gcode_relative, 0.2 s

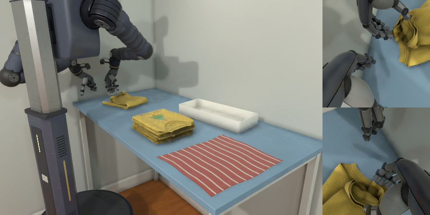R 421 144 74, 0 -38 -93, 0 93 -38, 49, tips 15 15 124, 21 79 125, 4 79 125, -13 80 121, -28 82 109. L 286 220 82, 0 0 -100, -98 -21 0, 96, tips 15 12 123, 21 -106 124, 4 -106 125, -13 -107 122, -28 -104 102. Base. Camera -649 -1007 442, 77 56 -30, 58 -81 -2

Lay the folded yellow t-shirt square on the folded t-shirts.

T1 G91 G1 X-0.4 Y-2.3 Z18.1 A2.2 B-0.1 C0.1 S50.7
